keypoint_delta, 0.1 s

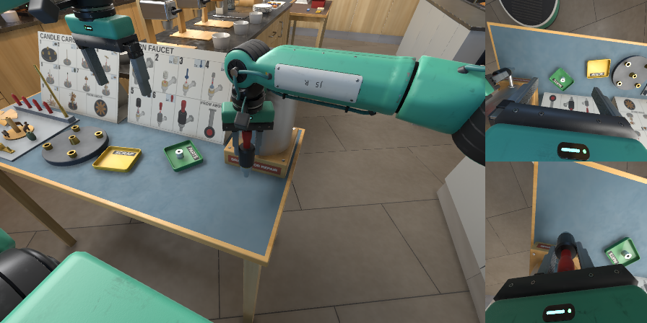R 11 361 426, 0 100 1, -100 0 -5, 40. L -250 202 451, 0 100 0, -92 0 40, 110. Camera 508, 0 69 73, 100 0 0

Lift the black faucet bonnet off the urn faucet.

R501499498484501523515501476 L501500500499499500499500500
